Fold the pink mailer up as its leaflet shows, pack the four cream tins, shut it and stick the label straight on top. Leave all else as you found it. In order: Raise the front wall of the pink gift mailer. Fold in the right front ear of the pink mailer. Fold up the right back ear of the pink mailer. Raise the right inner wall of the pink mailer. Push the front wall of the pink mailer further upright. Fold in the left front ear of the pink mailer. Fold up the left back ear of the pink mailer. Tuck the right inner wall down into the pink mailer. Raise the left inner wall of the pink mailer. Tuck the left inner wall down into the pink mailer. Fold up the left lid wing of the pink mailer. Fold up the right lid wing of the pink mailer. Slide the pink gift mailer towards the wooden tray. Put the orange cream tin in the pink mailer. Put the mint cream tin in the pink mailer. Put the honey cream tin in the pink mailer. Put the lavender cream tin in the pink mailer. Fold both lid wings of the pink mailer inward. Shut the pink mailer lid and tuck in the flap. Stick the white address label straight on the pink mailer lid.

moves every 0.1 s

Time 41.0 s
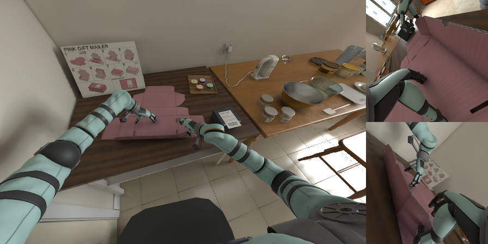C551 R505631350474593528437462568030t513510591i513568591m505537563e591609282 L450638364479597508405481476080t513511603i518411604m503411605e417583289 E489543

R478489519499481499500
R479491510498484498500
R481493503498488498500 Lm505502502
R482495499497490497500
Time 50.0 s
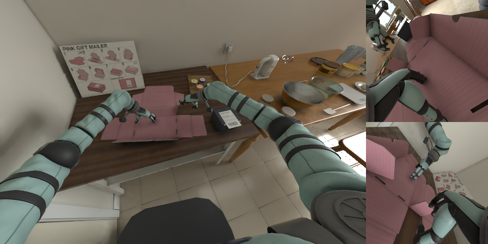C551 R512623379488596524404483521030t513510591i513568591m505537563e585579312 L450638364479597507405481476080t513511603i518411604m504411605e416583289 E489543

R536508475502507500500
R534511476503509499500
R529514480503509499500
R524516484503508500500 Lm502496502
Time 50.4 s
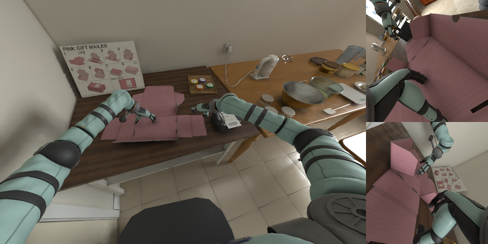C551 R527628369493595530407482533030t513510591i513568591m505537563e602580302 L450638364479597507405481476080t513511603i518411604m503411605e416583289 E489543

R519517490502506500500
R515519495501505499500 Lm503495502
R510522498500504499500
R507523499500502500500 Lm503495501
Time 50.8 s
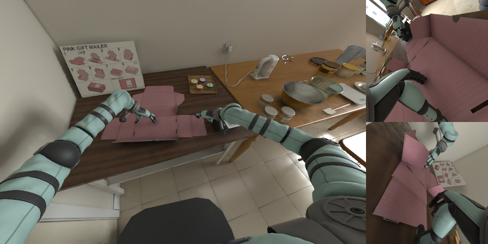C551 R533637367495595532410482539030t513510591i513568591m505537563e606583295 L450638364479597507405481476080t513511603i518411604m503411606e416583289 E489543

R504515500500501500500
hold
Lm503494500
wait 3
R499499502
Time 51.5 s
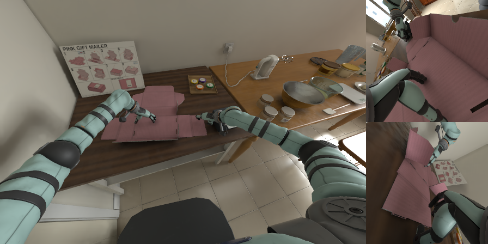C551 R534640367495594532410482539030t513510591i513568591m505537563e606585294 L450638364479597507405481476080t513511603i518411604m504410605e416583289 E489543

hold
hold
hold
R499506500501502500500
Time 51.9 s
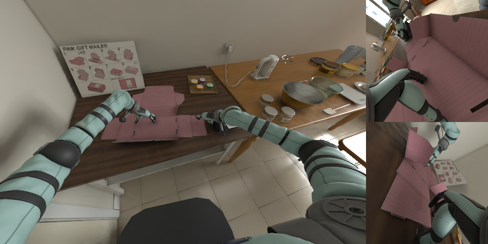C551 R534640367495594533410482540030t513510591i513568591m505537563e606585295 L450638364479597507405481476080t513511603i518411604m504410605e416583289 E489543

R499512499502504499500
R498512498502504499500
R496508499502503499500
R496504500
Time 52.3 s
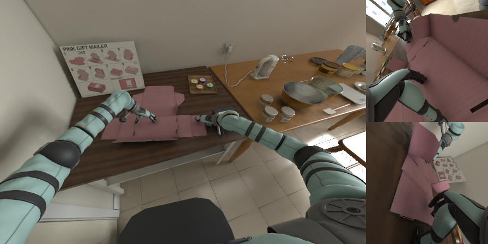C551 R533643367498593536412482544029t512510591i513568591m505537563e605590292 L450638364479597507405481476080t513511603i518411604m503410605e416583290 E489543

R494503500
R493503500
R493503501t502500500
R494503501t503500500
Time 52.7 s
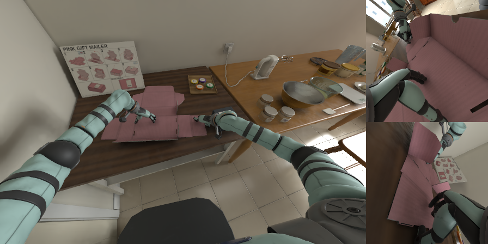C551 R531644367499593536412482544029t511510590i513568591m505537563e603591293 L450638364479597507405481476080t513511603i518411604m503410605e417583290 E489543

R496502501500500501500 Lm503494500
R497495500501500504500t504500500
R496487500503500508500
R495481500505499511500t504501500 Lm503493501
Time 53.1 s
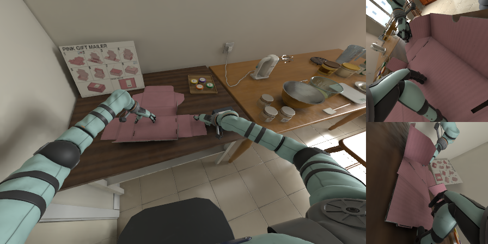C551 R530640366492592538413474543031t511508591i513568591m505537563e604591291 L449638364478597507405481476080t513511603i518411604m504411604e416583289 E489543

R492479500505497513500
R487477500503495514500t505503499
R482476501501494513500t505505498 Lm503492501
R478479502498492510500e499479518
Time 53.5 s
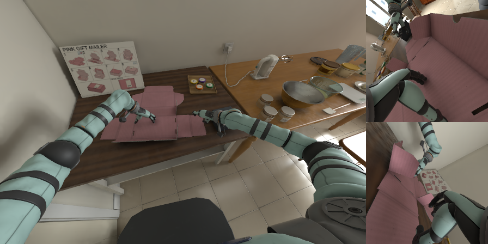C551 R524630366472587540417457535029t515510591i513568591m505537563e607584293 L449638364478597507405480476080t513511603i518411604m503412605e416583290 E489543

R478483504496491507500t501503498e493490515 Lm504490500
R483486503496492503500t498500500
R490491502495492499500t497499500
R503494503493492495500
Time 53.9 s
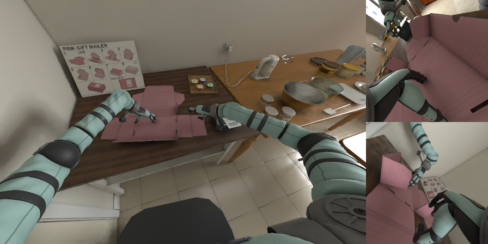C551 R519625367466589529413458527028t514512590i513568591m505537563e605581299 L450638364479597507405481476080t513511603i518411604m504410605e416583289 E489543

R516498504492493491500t499499500
R526514505493493490500 Lm502492500
R529531505493493491500
R517537504493493492500
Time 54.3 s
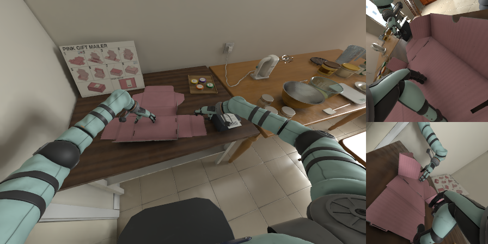C551 R530634368476596516406473521029t513511590i513568591m505537563e603580300 L450638364479597507405481476080t513511603i518411604m503411605e416583289 E489543

R501533503494494494500
R486519501
R478504499499499498500
R480487499 Lm502491501
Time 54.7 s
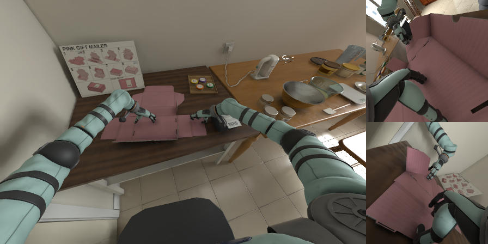C551 R524640368479597511404478517029t513511590i513568591m505537563e596584304 L450638364479597507405481476080t513511603i518411604m504411605e416583289 E489543

R483475500e500483509
R481470500
R476469499
R473471499 Lm502490499
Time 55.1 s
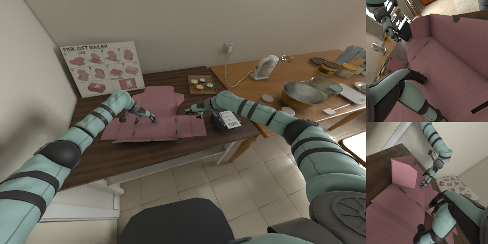C551 R515627367480597511404478518029t513511590i513568591m505537563e595577308 L450638364479597507405481476080t513511603i518411604m503411606e417583290 E489543

R471472499499500499500
R470473499499500498500
R469475499499500497500
R467480499
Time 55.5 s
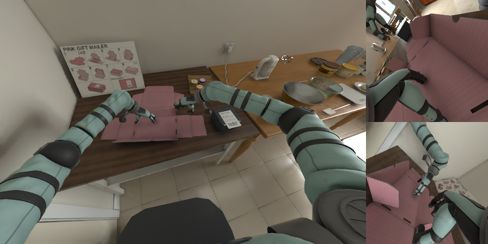C551 R502616367483598510403481518029t513511590i513568591m505537563e589570315 L450638364479597507405481476080t513511603i518411604m503410605e417583289 E489543

R464484498500500498500 Lm503490499
R462490498500500498500
R461495499499500498500
R467499499499500498500e471495510
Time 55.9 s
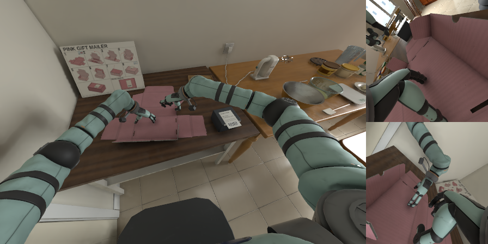C551 R485612365486599509403485518029t513511590i513568591m505537563e577567320 L450638364479597507405481476080t513511603i518411604m504410605e417583289 E489543

R475502499
R482503500500500499500
R490502500
R507497501
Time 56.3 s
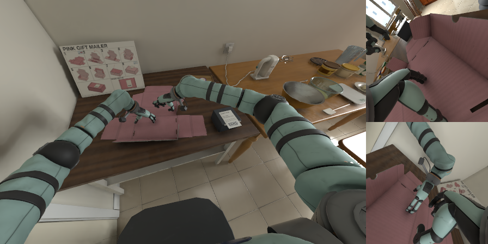C551 R479613365488599510403486518029t513511590i513568591m505537563e570566322 L450638364479597507405481476080t513511603i518411604m504410605e417583289 E489543

R524491503
R538489503 Lm502491500
R545490504
R545493504
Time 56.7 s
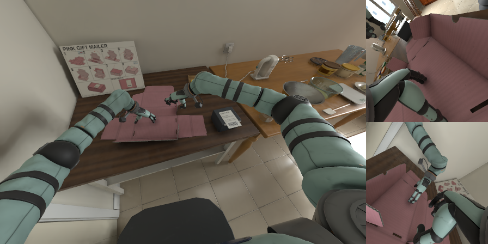C551 R496609366487599510403486518029t513511590i513568591m505537563e582563319 L450638364479597507405481476080t513511603i518411604m503410605e416583289 E489543

R540497503
R532499503
R525498503499501499500
R515491499499508499500
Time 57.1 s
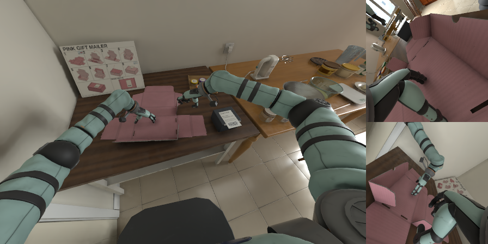C551 R509607366488599510403486520029t513511590i513568591m505537563e592562315 L450638364479597507405481476080t513511603i518411604m504410605e416583289 E489543

R506486494500513500500e515480496
R502489495500509500500
hold
R499500501499501500500
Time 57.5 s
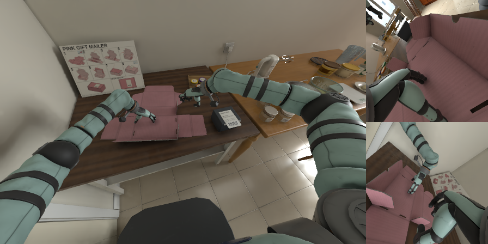C551 R510603365489599511406486531029t513511590i513568591m505537563e597556314 L450638364479597507405481476080t513511603i518411604m503410605e416583289 E489543

Lm502491499
R500500501500500500500
R502502502501500500500
R511514503504500500500
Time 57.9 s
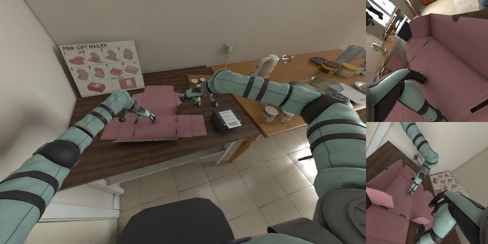C551 R511604365489599513406486531029t513511590i513568591m505537563e597557313 L450638364479597507405481476080t513511603i518411604m503410604e416583289 E489543

R520527504507501499500 Lm502491500
R524532504508502499500
R523531504508502499500
R521529504507502499500
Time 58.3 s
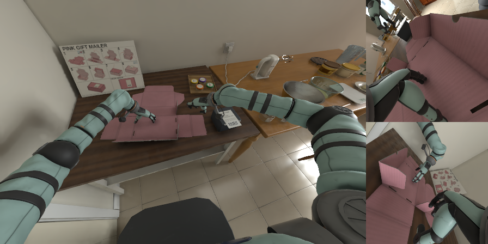C551 R521618367491597524407483532029t513511590i513568591m505537563e603563308 L449638364479597507405481476080t513511603i518411604m503410605e416583289 E489543

R518528503505502499500
R516528502504502500500
R515527502503502500500
R514525501502502500500
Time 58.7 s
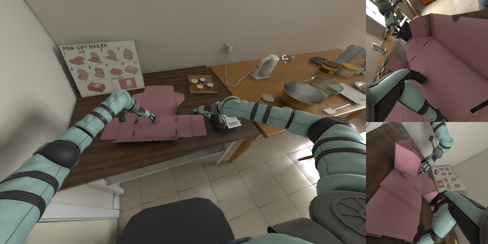C551 R528630368492595530408481534029t513511590i513568591m505537563e606569304 L450638364479597507405481476080t513511603i518411604m503410605e416583289 E489543

R513525499501503500500 Lm502491501
R511523498500503500500
R507520498500503500500
R503517499 Lm503490500
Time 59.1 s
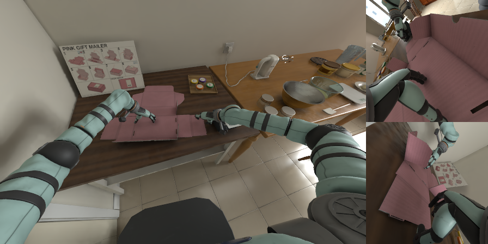C551 R533640367493595531409481537029t513511590i513568591m505537563e607574301 L450638364479597507405481476080t513511603i518411604m503411606e416583289 E489543

R500514500
R498511501
R497508501
R496504500
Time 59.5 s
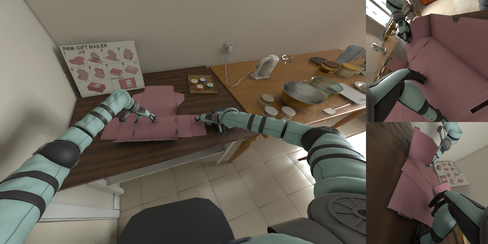C551 R532643367493595531409481537029t512511590i513568591m505537563e605577301 L449638364479597507405481476080t513511603i518411604m503410606e416583289 E489543

R494503500
R493503501 Lm503490499
R493502501t502499500
R494502500
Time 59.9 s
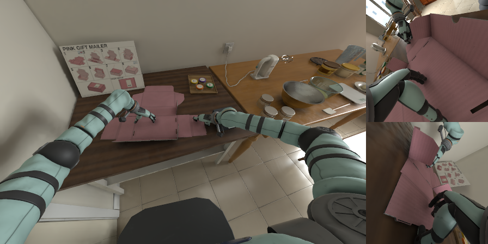C551 R530643367494595531409482537030t511510591i513568591m505537563e604578302 L449638364479597507405481476080t513511603i518411604m503411606e416583290 E489543

R495503500
hold
R496503501t504500500 Lm503489498
Rt505500500
Rt505501500
R496502500
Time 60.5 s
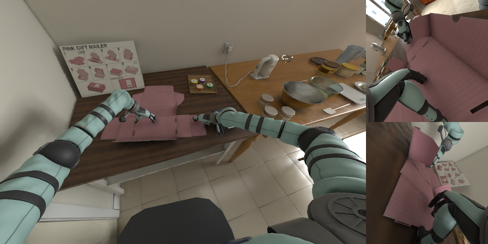C551 R530643367494595531409482537030t511509591i513568591m505537563e604578302 L449638364478597507405481476080t513511603i518411604m503410604e416583290 E489543

R496500500500500502500t506502500
R497497500501500503500
R497493500502501505500
R496489499502501507500t506503499 Lm503488500
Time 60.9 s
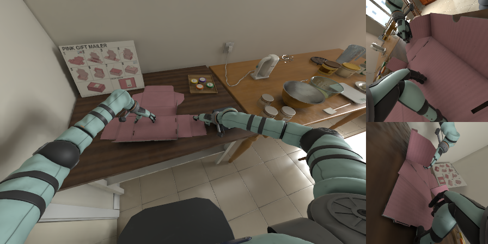C551 R530641366489594533410476537031t512509592i513568591m505537563e605577300 L449638364478597507405481476080t513511603i518411604m504411604e416583289 E489543

R494483499503499510500
R492481499503498511500
R493487500502500508500t505504498e503496498
Rt505504498e500504497 Lm503487499
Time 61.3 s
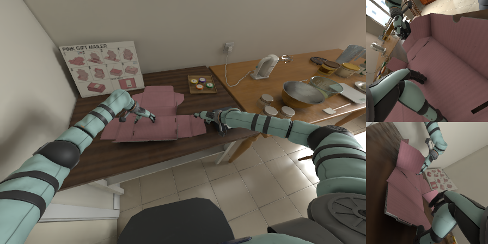C551 R528635366478590536413465535030t513510591i513568591m505537563e607574300 L449638364478597507405480476080t513511603i518411604m504411605e416583289 E489543

Rt505504498
hold
R494499500500499501500
R489491500500498506500 Lm503486498
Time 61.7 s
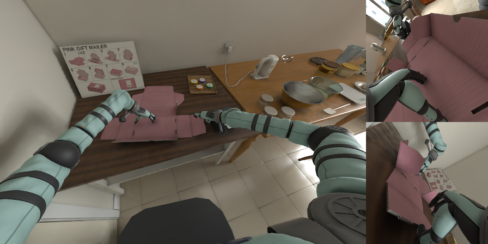C551 R528634366476590536413463534029t513511590i513568591m505537563e607574300 L449638364478597507405480476080t513511603i518411604m504411605e416583289 E489543

R484483500500496510500
R477480501499494510500
R473483502498493507500t505502499e489513504
R474489502497493503500 Lm503486498
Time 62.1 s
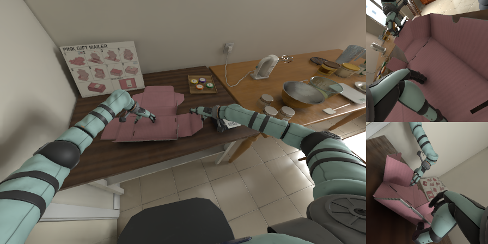C551 R519626366463588531415455527027t517513590i513568591m505537563e606579299 L449638364478597507405481476080t513511603i518411604m503410605e416583290 E489543

R482491503496494499500t502499499
R499493503494495494500t500499500
R517496503493495491500t499498500 Lm502488499
R524503503495496492500t498498500
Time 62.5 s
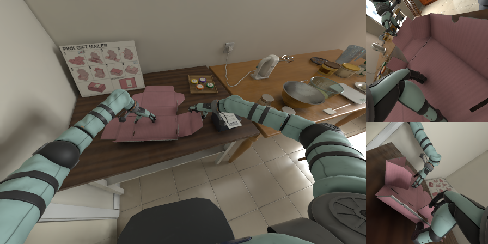C551 R522624367469593521409465523028t517512590i513568591m505537563e604575303 L449638364479597507405481476080t513511603i518411604m504409605e416583289 E489543

R525512504496497494500t497498500 Lm502488499
R521520503497497495500t497498500 Lm502488499
R514526503497497495500t497499500 Lm502488499
R505531503496497495500
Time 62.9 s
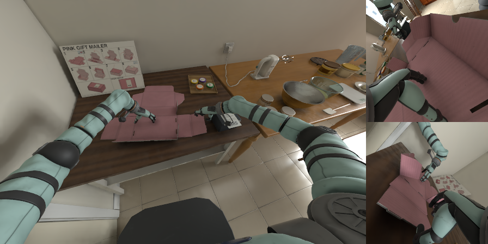C551 R530634368476596515406473520029t514511591i513568591m505537563e603577302 L449638364479597507405481476080t513511603i518411604m504410605e416583289 E489543

R497531502496496495500 Lm502488499
R486519501497497496500e482505510
R478503500e487497510
R479487500e495490509
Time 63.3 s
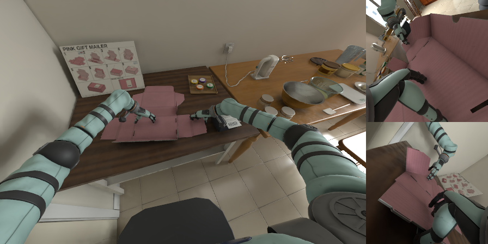C551 R524640368479597511404478518030t513510591i513568591m505537563e596580306 L449638364479597507405481476080t513511603i518411604m504410606e416583289 E489543

R484475499
R480470499
R474469499
R471470499500500499500 Lm502487498
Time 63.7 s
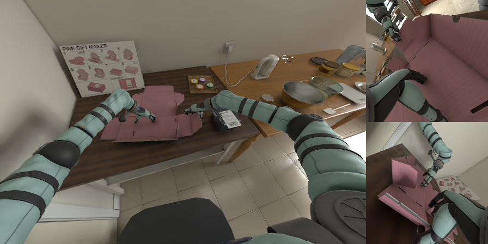C551 R515627367480597511404478518030t513510591i513568591m505537563e596573310 L449638364479597507405481476080t513511603i518411604m503411606e416583289 E489543

R470471499499500498500
R469473499499500498500
R468475499t501501500
R466479499500500498500 Lm502488498
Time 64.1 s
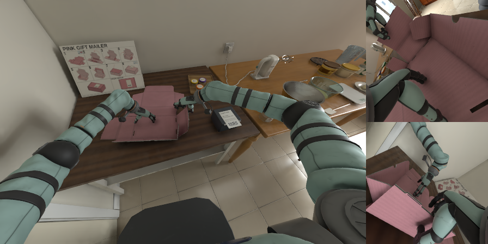C551 R501616366483598511403481518029t513510591i513568591m505537563e590565316 L449638364479597507405481476080t513511603i518411604m503410605e416583289 E489543

R464484499499500498500e473485515
R462490499499500498500
R462495499500500498500
R467499499500500498500
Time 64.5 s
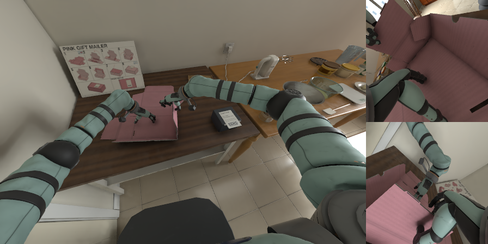C551 R485612365486599510403485518030t513510591i513568591m505537563e577560322 L449638364479597507405481476080t513511603i518411604m503410605e417583289 E489543

R474502499m500499499
R481503500500500499500t500502499
R490503500 Lm502489499
R507498501m500498499
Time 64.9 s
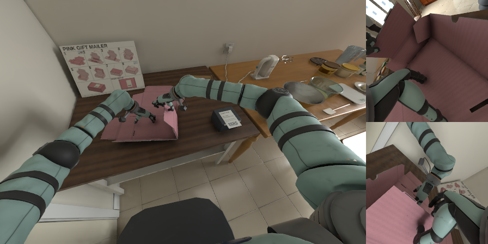C551 R479613364488599510402486517029t513510591i513568591m505537563e569560323 L450638364479597507405481476080t513511603i518411604m504409605e417583289 E489543

R524492503
R538490504 Lm502490499
R545490504
R545493503499500500500m500501500
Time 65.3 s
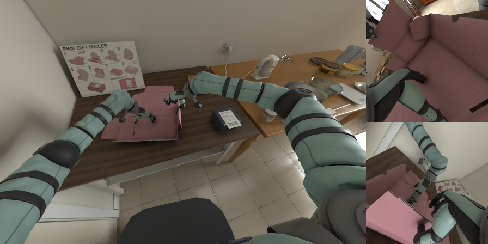C551 R495608366487599510403486518028t513512590i513568591m505536562e582558320 L449638364479597507405481476080t513511603i518411604m503410605e416583289 E489543

R541497503t500499500e529495489 Lm502490499
R533498503
R525498502499502500500
R515492498499508499500
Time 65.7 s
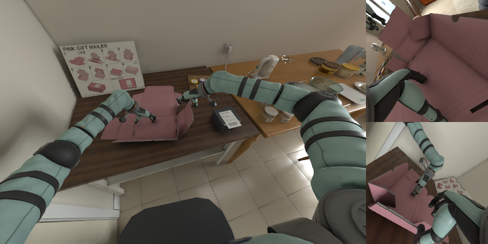C551 R508607366488599510403486521029t513511590i513568591m505537562e593557316 L449638364479597507405481476080t513511603i518411604m503410605e417583289 E489543

R507486495500513499500 Lm502490500
R502489496500510500500
R500496499
hold
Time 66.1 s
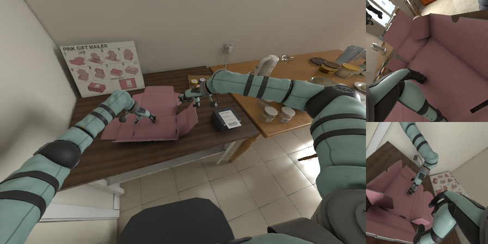C551 R510604365489599511406486532029t513511590i513568591m505537562e596551315 L450638364479597507405481476080t513511603i518411604m503410605e417583289 E489543

hold
R500500501
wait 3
R500501501t500499501i500501502m500500501
Rt501496506i500505508m500501510
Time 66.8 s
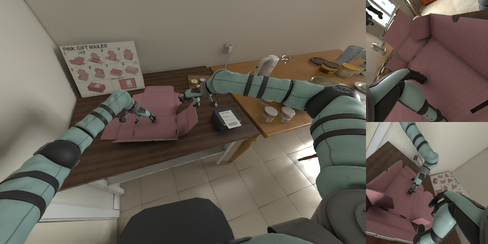C551 R510604365489599511406486532030t513510591i513569592m505537563e596551315 L450638364479597507405481476080t513511603i518411604m503410605e417583289 E489543

R500500501t502490512i502513513m499509528 Lm502489500
Rt499483512i503516511m498533540
Rt500483507i504513506m498550533
Rt501489502i503506501m499540517
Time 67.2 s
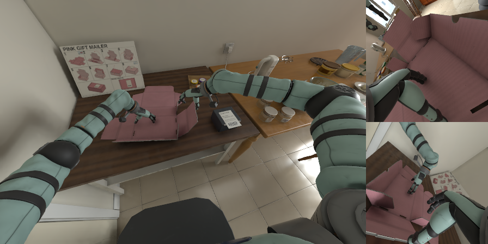C551 R510604365489599511406486532073t514493604i516587605m503572605e596551315 L450638364479597507405481476080t513511603i518411604m503410606e417583289 E489543

Rt499495500i502503500m500525503
Rt499498499m500512499 Lm502489499
Rt498499500
Rm500504500
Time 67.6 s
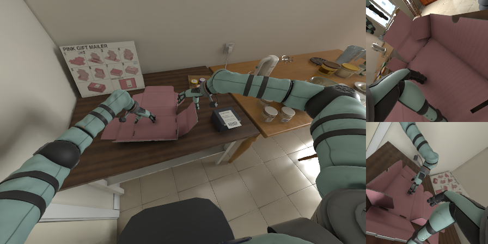C551 R510604365489599511406486532081t513490603i517589604m503589605e596551315 L450638364479597507405481476080t513511603i518411604m503410606e417583289 E489543

R497500498498504501500t500507501i500493501m500492500
R492500492495510502500t500512501i500488501m500488500
R488501487493515503500t500512501i500488501m500488500 Lm502489498
R487500485493516503500t500512500i500489500m500488500
